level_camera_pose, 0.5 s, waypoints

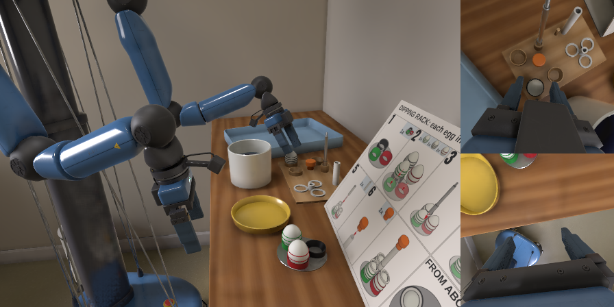R -99 366 495, 19 98 2, 4 1 -100, 94. L 180 386 939, 40 86 -30, -60 0 -80, 56. Base. Camera 463, -3 39 92, 100 7 0
R475591374519598502504501400094 L545596485540586470440500420056 B500500500

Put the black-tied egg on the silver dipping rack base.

L545605485541586470441500419052
